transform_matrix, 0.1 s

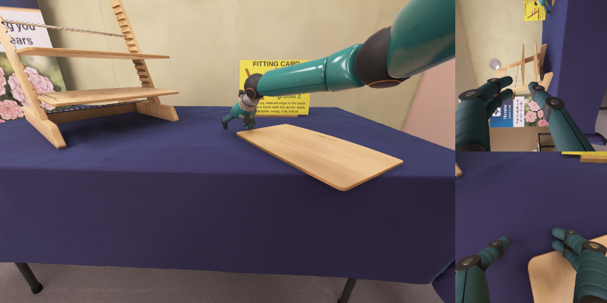R 654 -619 27, 62 -34 -71, -51 -86 -4, 68, tips 0 -43 145, 12 42 147, -12 42 146. L 491 229 211, 63 -77 -2, 3 4 -100, 25, tips 0 4 152, 12 -38 147, -12 -38 147. Base. Head -46 23. Camera 164 -67 236, 64 -66 -40, -72 -70 0
right matrix: 0.593 -0.509 0.624 0.654 -0.386 -0.860 -0.335 -0.619 0.707 -0.042 -0.706 0.027; gripper: 0.068; thumb: 0.000 -0.043 0.145; index: 0.012 0.042 0.147; middle: -0.012 0.042 0.146
left matrix: -0.774 0.029 0.633 0.491 -0.632 0.043 -0.774 0.229 -0.050 -0.999 -0.016 0.211; gripper: 0.025; thumb: 0.000 0.004 0.152; index: 0.012 -0.038 0.147; middle: -0.012 -0.038 0.147
base: 0.000 0.000 0.000
head: -0.800 0.408

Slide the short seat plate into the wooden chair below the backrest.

right matrix: 0.591 -0.515 0.621 0.652 -0.394 -0.856 -0.335 -0.618 0.704 -0.046 -0.709 0.025; gripper: 0.069; middle: -0.012 0.043 0.147
left matrix: -0.774 0.029 0.633 0.491 -0.632 0.043 -0.774 0.230 -0.049 -0.999 -0.015 0.211; thumb: 0.000 0.003 0.152
base: -0.002 0.003 0.000
head: -0.799 0.410
